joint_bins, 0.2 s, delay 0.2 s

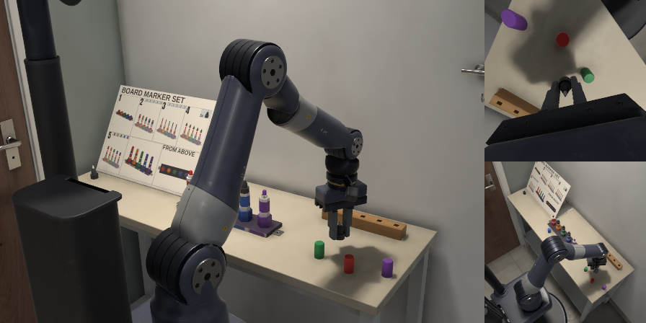R joints 11 33 90 0 58 -70, 491 -87 59, -1 0 -100, -85 53 1, 24. Torso joints 454. Base. Camera -554 -592 693, 75 56 -37, 59 -81 -3

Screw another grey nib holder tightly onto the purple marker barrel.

110 121 124 128 139 68 0 128 128 128 128
